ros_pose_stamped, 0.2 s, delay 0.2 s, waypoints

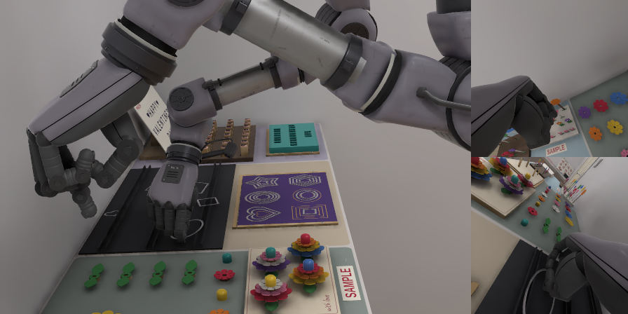R 312 -259 2, 10 -3 -100, 35 94 1, 0, tips 16 40 108, 21 52 110, 5 43 71, -11 40 62, -27 38 56. L 394 281 283, 0 0 -100, -100 0 0, 0, tips 21 -44 80, 20 -47 125, 5 -44 74, -11 -40 66, -27 -37 59. Base. Camera 315 870 500, -9 -95 -30, -99 12 -7
right_pose: {position: {x: 0.3118, y: -0.2590, z: 0.0022}, orientation: {x: 0.180, y: 0.982, z: -0.005, w: 0.050}}
right_gripper: {position: 0.0000}
right_thumb: {thumb_x: 0.0155, thumb_y: 0.0401, thumb_z: 0.1083}
right_index: {index_x: 0.0213, index_y: 0.0525, index_z: 0.1097}
right_middle: {middle_x: 0.0050, middle_y: 0.0434, middle_z: 0.0707}
right_ring: {ring_x: -0.0114, ring_y: 0.0401, ring_z: 0.0621}
right_little: {little_x: -0.0271, little_y: 0.0377, little_z: 0.0564}
left_pose: {position: {x: 0.3937, y: 0.2814, z: 0.2828}, orientation: {x: 0.707, y: -0.707, z: 0.000, w: 0.000}}
left_gripper: {position: 0.0000}
left_thumb: {thumb_x: 0.0206, thumb_y: -0.0440, thumb_z: 0.0802}
left_index: {index_x: 0.0204, index_y: -0.0470, index_z: 0.1245}
left_middle: {middle_x: 0.0050, middle_y: -0.0438, middle_z: 0.0743}
left_ring: {ring_x: -0.0113, ring_y: -0.0399, ring_z: 0.0664}
left_little: {little_x: -0.0270, little_y: -0.0374, little_z: 0.0592}
base: {forward: 0.0000, left: 0.0000, turn_left: 0.000}

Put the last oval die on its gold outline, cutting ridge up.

right_pose: {position: {x: 0.3032, y: -0.2624, z: 0.0310}, orientation: {x: 0.180, y: 0.982, z: -0.005, w: 0.050}}
right_thumb: {thumb_x: 0.0164, thumb_y: 0.0439, thumb_z: 0.1064}
right_index: {index_x: 0.0213, index_y: 0.0490, index_z: 0.1073}
right_middle: {middle_x: 0.0050, middle_y: 0.0434, middle_z: 0.0662}
right_ring: {ring_x: -0.0114, ring_y: 0.0406, ring_z: 0.0583}
right_little: {little_x: -0.0271, little_y: 0.0382, little_z: 0.0534}
left_thumb: {thumb_x: 0.0205, thumb_y: -0.0441, thumb_z: 0.0803}
left_index: {index_x: 0.0208, index_y: -0.0468, index_z: 0.1250}
left_middle: {middle_x: 0.0050, middle_y: -0.0438, middle_z: 0.0742}
left_ring: {ring_x: -0.0112, ring_y: -0.0399, ring_z: 0.0663}
left_little: {little_x: -0.0269, little_y: -0.0374, little_z: 0.0591}
base: {forward: 0.0000, left: -0.0004, turn_left: -0.001}
